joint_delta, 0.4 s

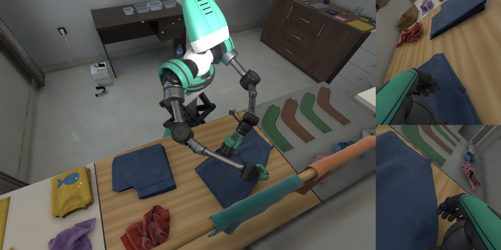R joints 71 42 -54 58 96 -73 -60, 624 -274 864, 0 0 -100, 42 91 0, 62, tips 15 8 124, 21 85 125, 4 85 125, -13 86 122, -27 88 109. L joints 76 -4 -75 68 85 -65 -36, 439 -221 868, 0 -1 -100, 17 99 -1, 62, tips 15 -8 124, 21 -85 126, 4 -85 125, -12 -86 122, -28 -88 109. Torso joints 227. Base. Camera 578 -750 1738, -38 47 -80, 77 63 1

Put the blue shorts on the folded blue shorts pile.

R501449496399516472371501t500500500i500500500m500500500r500500500l500500500 L519479430426602532379501t500500500i500499500m500500500r500500500l500500500 B500500500
